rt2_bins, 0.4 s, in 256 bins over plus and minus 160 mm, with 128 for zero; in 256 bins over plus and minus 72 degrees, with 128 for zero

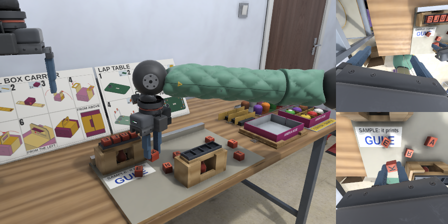R 698 175 888, 0 1 -100, 50 -86 0, 27. L 682 455 1096, 0 0 -100, 0 -100 0, 110. Camera 122 310 1227, 89 -28 -35, -30 -95 -1

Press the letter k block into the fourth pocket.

0 128 49 153 128 128 199 254 128 128 128 128 128 128 0
